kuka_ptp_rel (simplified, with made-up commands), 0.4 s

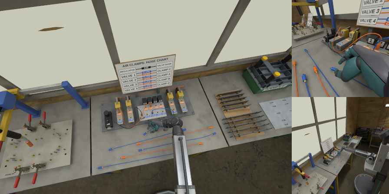R joints 11 84 249 54 -82 -34, 782 39 73, -34 58 -74, 86 51 0, 5, tips 15 30 122, 15 65 123, 7 36 87, -9 32 78, -18 32 70. Torso joints 633. Base. Camera 493 103 1165, 47 -7 -88, -19 -98 -2

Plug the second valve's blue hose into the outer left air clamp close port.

PTP_REL {A1 -0.19, A2 -1.09, A3 11.0, A4 0.41, A5 -1.89, A6 -2.48}
GRIP(5.6)
